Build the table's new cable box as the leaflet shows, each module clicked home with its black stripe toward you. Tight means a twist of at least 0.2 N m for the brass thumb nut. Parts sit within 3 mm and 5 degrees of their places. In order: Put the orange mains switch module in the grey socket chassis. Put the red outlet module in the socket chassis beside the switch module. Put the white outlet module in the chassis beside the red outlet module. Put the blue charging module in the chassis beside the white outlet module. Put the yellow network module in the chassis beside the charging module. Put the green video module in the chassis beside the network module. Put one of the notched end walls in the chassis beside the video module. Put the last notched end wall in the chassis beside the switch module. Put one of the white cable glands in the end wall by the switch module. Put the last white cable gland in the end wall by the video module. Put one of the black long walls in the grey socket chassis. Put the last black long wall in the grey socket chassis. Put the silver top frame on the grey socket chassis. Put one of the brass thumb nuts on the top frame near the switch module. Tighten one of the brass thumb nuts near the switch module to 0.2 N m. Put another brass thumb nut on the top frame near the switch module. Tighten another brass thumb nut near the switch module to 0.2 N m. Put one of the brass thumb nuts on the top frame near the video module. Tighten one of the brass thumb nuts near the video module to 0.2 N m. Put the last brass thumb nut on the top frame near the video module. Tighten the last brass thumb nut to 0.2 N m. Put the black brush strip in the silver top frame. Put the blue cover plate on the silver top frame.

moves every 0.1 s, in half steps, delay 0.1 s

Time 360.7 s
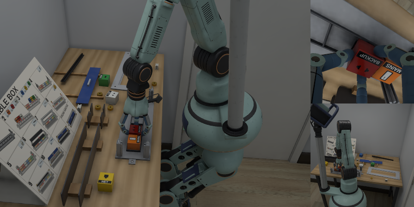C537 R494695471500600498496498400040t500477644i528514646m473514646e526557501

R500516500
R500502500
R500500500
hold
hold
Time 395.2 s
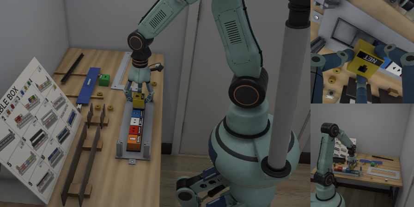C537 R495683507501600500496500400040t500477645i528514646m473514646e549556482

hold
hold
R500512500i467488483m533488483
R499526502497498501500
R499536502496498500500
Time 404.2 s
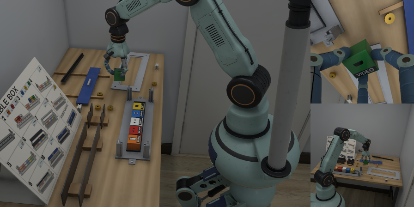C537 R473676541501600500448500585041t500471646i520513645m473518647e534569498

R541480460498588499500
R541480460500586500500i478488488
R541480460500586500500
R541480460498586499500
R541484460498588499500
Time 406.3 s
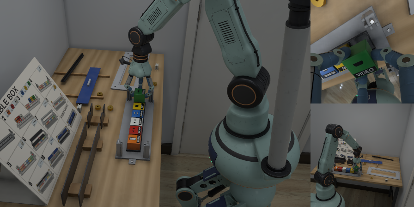C537 R496687520501600496588501547041t500471646i520513645m472517647e544560489

R500534500
R500528500
R500524500
R501526498
R500528500t500524489i477485485m531481483
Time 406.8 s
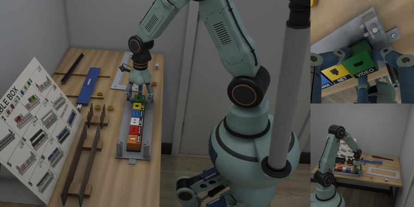C537 R496695520500600496588502547041t500471646i520513645m472517646e539563492

R500518500
R501502498
R501500498
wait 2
R501502498t500513496i488492494m516489494
Rt500501500i499500500m501500500
Rt500498500i501501500m498501500
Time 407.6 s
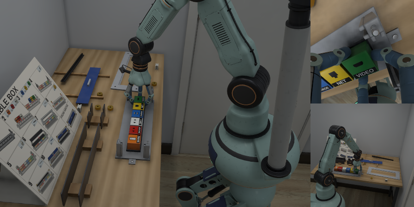C537 R496696520501600496588501547043t500470646i521513645m472519646e539564492

Rt500496500i503502500m497502500
Rt500491500i511506501m493503500
Rt500490500i514507501m492502500
Rt500494500i511505501m497500500
Rt500499500i505502501
Rm501499500
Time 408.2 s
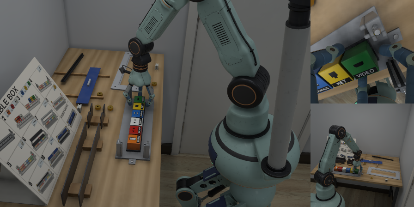C537 R496696519501600496588501547065t500459646i534520646m465521646e539564492

hold
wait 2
R500492500
R500476500
R500464500
R500462500
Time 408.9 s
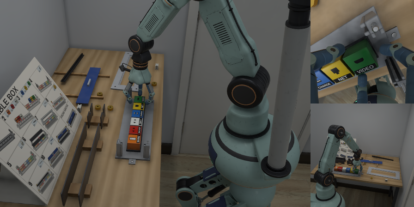C537 R496692519501600496588501547064t500460646i534520646m465521646e541562490

R500472500
R500486500
hold
hold
hold
R498486499500498500500t500512500i490494500m510494500
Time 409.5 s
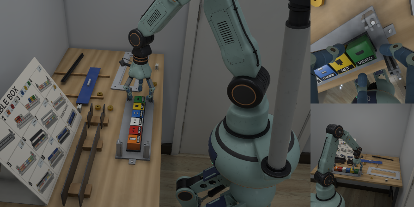C537 R496688519501600496588501547064t500460646i534520646m465521646e544560489

R495472496500492500500
R487460489500470500500t500512500i490494500m510494500
R475456480502448501500t500511500i490494500m510494500
R467468475501430503500t500503499i496498499m504497499
R460484470499420502500t500510496i487492494m513492494
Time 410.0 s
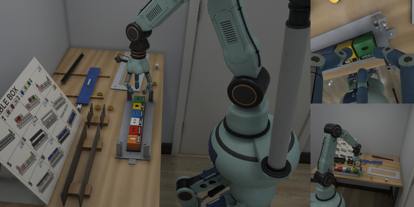C537 R493680517501600497576501565036t500475647i523513647m477514647e547558486

R459496467499414502500t500502499i497498499m503498499
R458500465501408503500t500510497i489493495m511493495
R456500464500404504500t500499502i502501503m498501503
R458500465501406503500t500503500i495497499m505497499
R456500464501406503500t500495502i505503503m495503503
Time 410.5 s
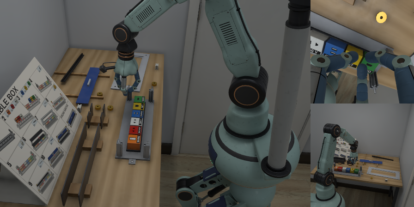C537 R481678508501600498504502600013t500484644i512507643m488507643e543559484

R456500464499408502500t500497502m496502502
R455500466499406502500i505503502
R457500467501408503500
R460502465502410501500
R463504469500416500500
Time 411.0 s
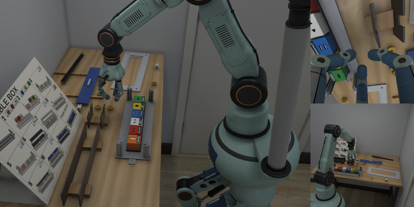C537 R469678499501600499425501566023t500480647i517510646m483509646e537563481

R466510472500426500500
R469514475499434502500
R479520483499454502500
R488522491500476500500
R497516497500490500500
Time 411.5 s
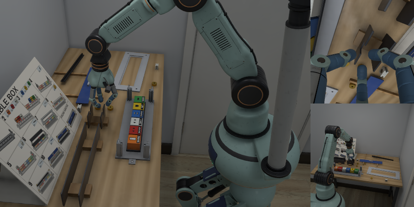C537 R461682491501600500400501506024t500480647i517510646m483510646e529568479

hold
hold
hold
R500510500
R500524500
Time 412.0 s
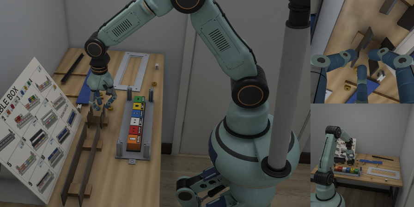C537 R460683491501600500400501503024t500480647i517510646m483510646e529568479

R500538500
R500546500
R500540500
R500530500
R500514500
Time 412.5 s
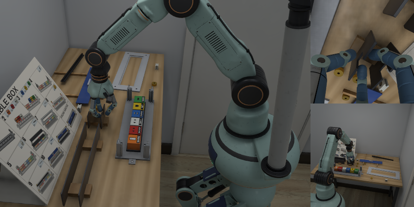C537 R460693491501600500400501503024t500480647i517510646m483510646e524573480

R500504500
hold
hold
Rt500506499i497498500m504498500
hold
Rt500505500i496498500m504498500
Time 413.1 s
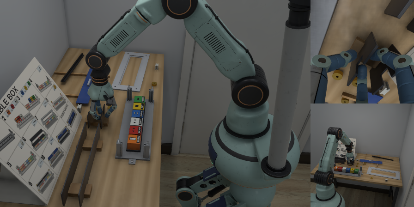C537 R460694491501600500400501503020t500483646i516509646m484509646e524573480

Rt500504500i496498500m504498500
Rt500504500i496498500m504498500
Rt500505500i496498500m504498500
Rt500502500i496498500m504497500
Rt500499500i496497500m500499500
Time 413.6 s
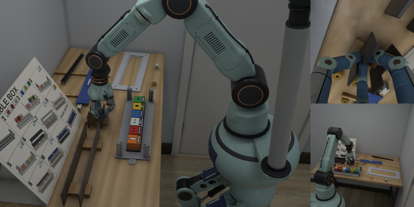C537 R460694491501600500400501503008t500489647i511507647m490506647e524573480

Ri496497500
Ri495497500
Ri495496500m499500500
Rt500508496i492494494m509495495
Rt500520489i478486481m524487483
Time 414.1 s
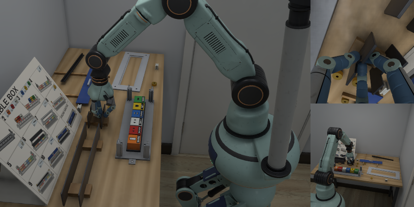C537 R460694491501600500400501503004t500488647i505504647m491505646e524573480

Rt500530479i469481466m534481469
Rt500531477i467480464m534480466
Rt500530478
hold
hold
R500494500
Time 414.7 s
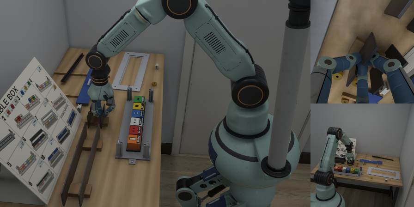C537 R460694491501600500400501503000t500490645i504504645m494504644e524573480

R500482500
R504468506500494500500
R513456516500484500500
R526456527500468500500
R539464538500452500500
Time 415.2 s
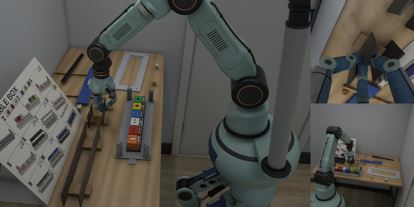C537 R463686494501600500400501490000t500490645i504504645m494504644e530568481

R548470548500442500500
R550472553501438498500
R552472556501434498500
R553472557501430498500
R555472559500430500500
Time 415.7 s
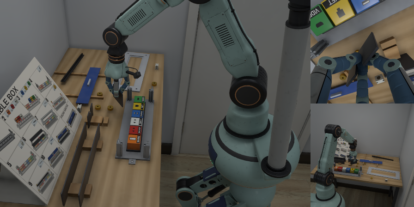C537 R477678509501600500423500436000t500490645i504504645m494504644e541561484

R556472560500428500500
R553474557503432499500
R549476551503438499500
R546482547501442498500
R541492543501446498500
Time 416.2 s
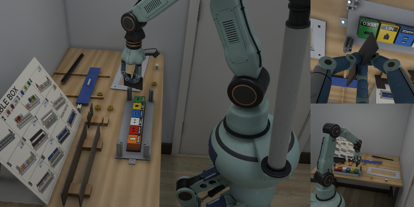C537 R490671522500600500468500405000t500490645i504504645m494504644e549557485

R531502535501456498500
R521512523500472500500
R511514511500486500500
hold
hold
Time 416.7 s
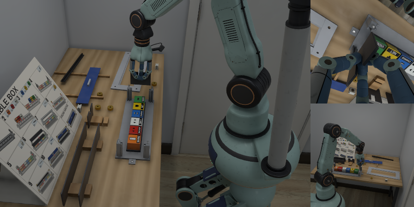C537 R496673529501600499497499400000t500490645i504504645m494504644e551556487

hold
R503510499502498511500
R506520500502496522500
R508522501502498518500
R504520501
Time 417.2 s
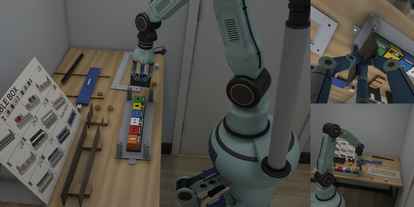C537 R497676529491600500498500400000t500490645i504504645m494504644e552555487

R502514501
R504508500501500498500
R500510500500500489500
R494516500500500483500
R493512502501500487500
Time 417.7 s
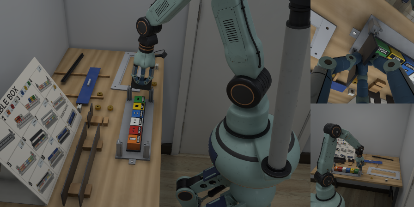C537 R497680529497600501498501400000t500490645i504504645m494504644e549557489

hold
hold
hold
R498516499498500499500
R498534499
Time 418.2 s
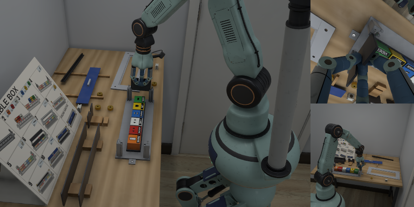C537 R497681529499600501498501400000t500490645i504504645m494504644e548558489

R500550500
R500554500
R500544500
R500526500
R500512500
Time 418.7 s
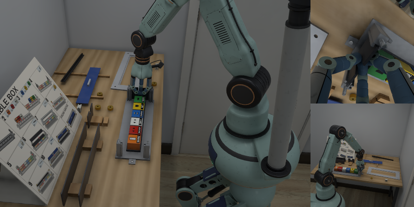C537 R497693529499600500498500400000t500490645i504504645m494504644e541563494

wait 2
Rt500523485i474483475m526484477
Rt500508496i490494493m510494494
Rt500499500i501500500m499500500
Rt500497500i502501500m498501500
Rt500496500i504502500m496502500
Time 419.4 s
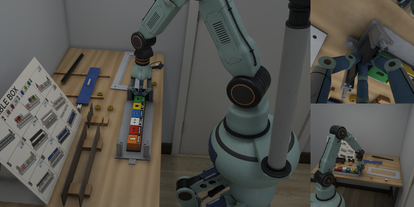C537 R497694529499600500498500400003t500488646i505505646m493505645e541563494

Rt500491500i510505500m493504500
R500500500t500491500i512505500m492504501
Rt500496501i509503501
Ri504501501
Rm497501501
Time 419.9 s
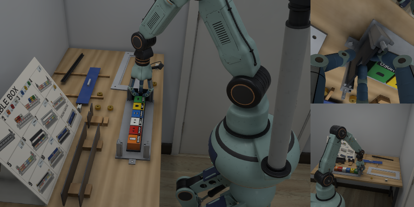C537 R497694529499600500498500400022t500479646i517510646m485509645e540563494

R500498500m497502501
R500488500m497502502
R498472499
R499448497m500500501
R494432493500506500500m501500499
R475448480500524500500m501499499
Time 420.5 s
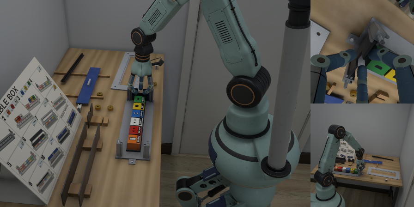C537 R496685529499600500498500400025t500480647i517510646m482510647e546559490

R453474465498542499500
R443490457498552499500
R442496457498554499500
R439496453498558499500
R434496449500562500500
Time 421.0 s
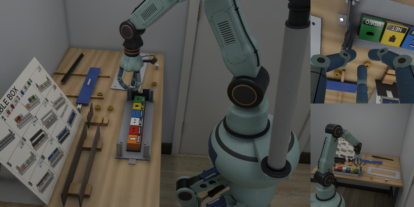C537 R483679519500600500457500410024t500480647i517510646m482510647e542561487

R430498448500566500500
R429498445497566501500
R429498445497566501500
R431498446498566499500
R434498449500564500500
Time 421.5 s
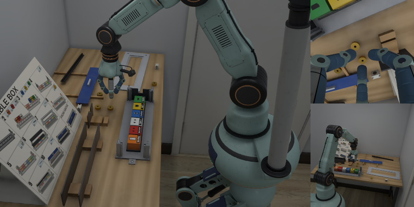C537 R464679504501600501413501451024t500480647i517510646m482510647e532567483

R440500454499558502500
R445508458499552502500
R452514463500546500500
R465520474500532500500
R482520487499518502500
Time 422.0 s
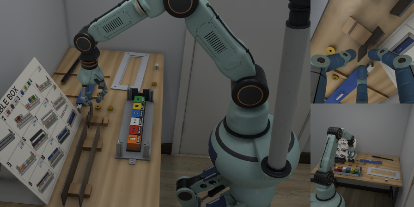C537 R449681493502600501400502498024t500480647i517510646m482510647e522575480

R494512498
R500504500
hold
hold
R500512500
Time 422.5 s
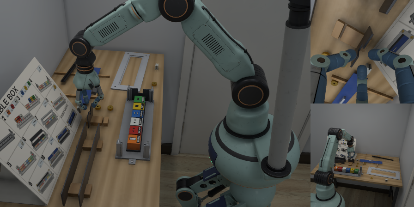C537 R448683492501600501400501503024t500480647i517510646m482510647e522575480

R500524500
R500538500
R500544500
R500540500
R500530500
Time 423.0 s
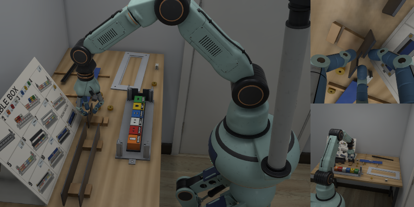C537 R448692492501600501400501503024t500480647i517510646m482510647e519578480

R500516500
hold
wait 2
Rt500505500i496498500m504498500
hold
Rt500505500i496498500m504498500
